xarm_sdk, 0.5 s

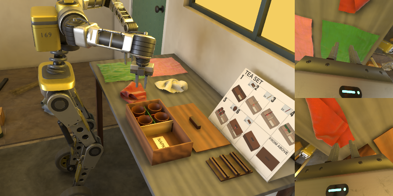R 356 -179 99, 0 0 -100, 89 -46 0, 32. L 372 99 101, -1 0 -100, -100 -4 1, 32. Base. Camera -58 -1337 803, 31 79 -53, 94 -32 7
right.set_servo_cartesian([356.3, -178.6, 98.9, -179.8, -0.1, 62.7])
right.set_gripper_position(244)
left.set_servo_cartesian([371.8, 98.9, 100.8, 179.7, 0.2, -88.0])
left.set_gripper_position(246)
base.move(0.0, 0.0, 0.0)

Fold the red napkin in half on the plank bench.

right.set_servo_cartesian([375.9, -196.3, 101.0, -179.9, 0.3, 80.6])
left.set_servo_cartesian([403.6, 54.6, 100.8, 179.8, 0.2, -87.6])
